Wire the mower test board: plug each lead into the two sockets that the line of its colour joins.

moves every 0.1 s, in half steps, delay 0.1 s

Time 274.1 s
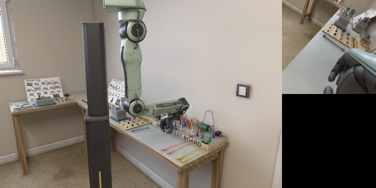C514 R545653575489599488446504584005t522539628i524574631m508552590r486549580e493585527

R529538405480494533500
R523538423480494529500
R520536436482494525500
R515534451485496521500
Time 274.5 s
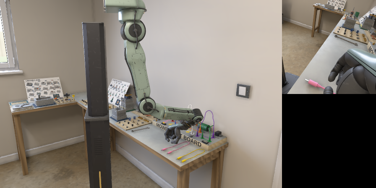C514 R549661557468592477442500581005t522539628i524574631m508552590r486549580e510583530

R510526466488496514500
hold
hold
hold
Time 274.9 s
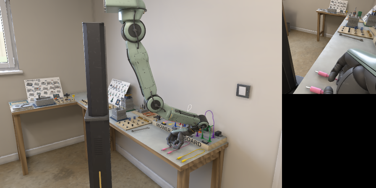C514 R550664552462588472440500580005t522539628i524574631m508552590r486549580e517581531

hold
R504512495500506500500
R506522491500510500500
R505526492500508500500
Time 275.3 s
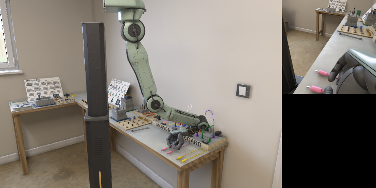C514 R550667552461588474444500583005t522539628i524574631m508552590r486549580e518581531

R501526497500504500500
R500522500
R501518502
R501510502
